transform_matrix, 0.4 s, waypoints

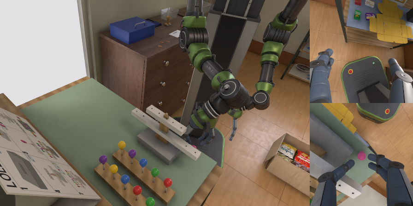R 522 -33 858, 0 0 -100, -43 90 0, 31, tips 0 -25 145, 12 23 146, -12 23 146. L 255 83 705, 44 -33 -83, -38 -91 16, 126, tips 0 75 145, 12 -74 147, -12 -74 147. Base. Camera 1063 -89 1455, -74 -16 -65, -29 95 10
right matrix: -0.903 -0.430 -0.002 0.522 -0.430 0.903 -0.001 -0.033 0.002 0.000 -1.000 0.858; gripper: 0.031; thumb: 0.000 -0.025 0.145; index: 0.012 0.023 0.146; middle: -0.012 0.023 0.146
left matrix: 0.814 -0.377 0.441 0.255 -0.244 -0.912 -0.330 0.083 0.527 0.161 -0.835 0.705; gripper: 0.126; thumb: 0.000 0.075 0.145; index: 0.012 -0.074 0.147; middle: -0.012 -0.074 0.147
base: 0.000 0.000 0.000

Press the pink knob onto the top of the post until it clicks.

right matrix: -0.897 -0.442 0.001 0.523 -0.442 0.897 0.001 -0.035 -0.002 0.000 -1.000 0.842; gripper: 0.032; index: 0.012 0.024 0.147; middle: -0.012 0.024 0.146
left matrix: 0.812 -0.381 0.442 0.254 -0.249 -0.911 -0.328 0.083 0.528 0.156 -0.834 0.706
